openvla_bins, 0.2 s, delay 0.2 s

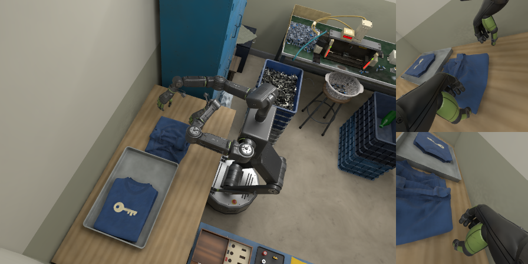R -232 -178 1943, -10 53 84, -80 46 -39, 40, tips 15 19 124, 21 74 125, 4 75 125, -13 75 121, -28 77 110. L -19 -81 1913, -15 42 90, 91 -30 30, 40, tips 15 -20 124, 21 -74 126, 4 -74 125, -13 -75 122, -28 -77 109. Base. Camera 2490, 9 -53 -84

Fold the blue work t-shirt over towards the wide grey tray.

128 129 128 128 128 128 107 128 128 128 128 128 128 128 128 128 128 128 128 128 128 128 128 129 128 128 128 128 104 128 128 128 128 128 128 128 128 128 128 128 128 128 128 128 128 121 132
